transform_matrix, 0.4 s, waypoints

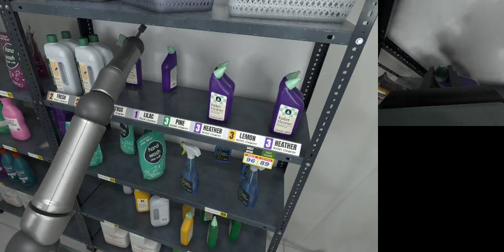R 821 170 959, 76 61 -21, 44 -73 -53, 30. Base. Camera -143 -458 1240, 80 26 -54, 33 -94 3
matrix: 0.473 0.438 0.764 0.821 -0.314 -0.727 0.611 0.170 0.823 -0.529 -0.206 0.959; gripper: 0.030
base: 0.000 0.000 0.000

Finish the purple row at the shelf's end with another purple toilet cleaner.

gripper: 0.000
